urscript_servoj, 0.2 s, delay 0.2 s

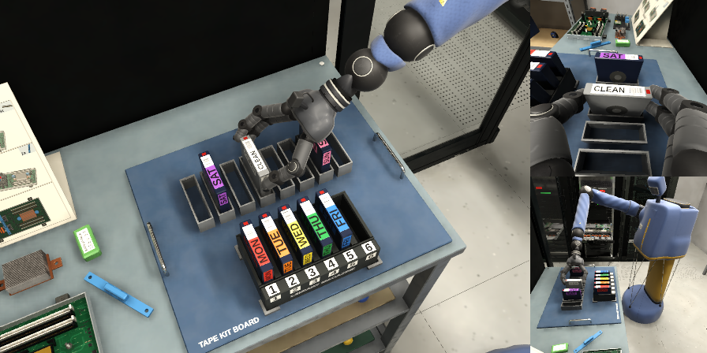R joints 110 6 -128 94 2 1 -160, 809 365 97, 19 82 -54, 97 -23 1, 96, tips 0 -61 177, 15 58 178, -15 57 178. Torso joints 600. Base. Camera 322 666 900, 46 -30 -84, -60 -80 -4
servoj([1.9188, 0.1020, -2.2264, 1.6438, 0.0375, 0.0101, -2.7997])
rq_move(94)
set_thumb([0.000, -0.061, 0.177])
set_index([0.015, 0.058, 0.178])
set_middle([-0.015, 0.057, 0.178])
set_torso([0.600])
set_base([0.000, 0.000, 0.0000])

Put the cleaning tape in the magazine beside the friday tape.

servoj([1.9577, 0.1093, -2.2140, 1.6560, 0.0233, 0.0259, -2.7717])
rq_move(120)
set_thumb([0.000, -0.027, 0.172])
set_index([0.015, 0.030, 0.175])
set_middle([-0.015, 0.028, 0.175])
set_base([0.000, 0.000, -0.0001])
